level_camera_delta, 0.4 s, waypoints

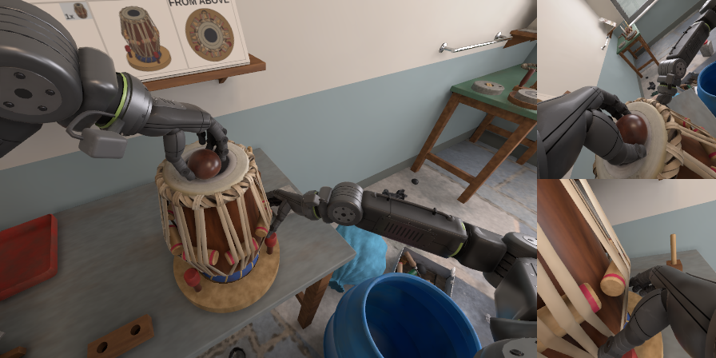R -19 441 338, -76 57 -30, -37 -1 93, 81, tips 13 -11 103, 18 89 104, 3 90 105, -10 90 102, -24 88 85. L -96 216 267, 10 99 10, -71 14 -69, 42, tips 14 -12 104, 18 -66 105, 4 -67 105, -11 -62 102, -24 -61 92. Base. Head -14 43. Camera 1289, 0 68 73, 100 0 0

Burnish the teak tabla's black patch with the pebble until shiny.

R499500500499500500500t500500500i500500500m500500500r500500500l500499501 L505503504500500500486t502468491i499519495m500512497r500504499l500500500 B500500500
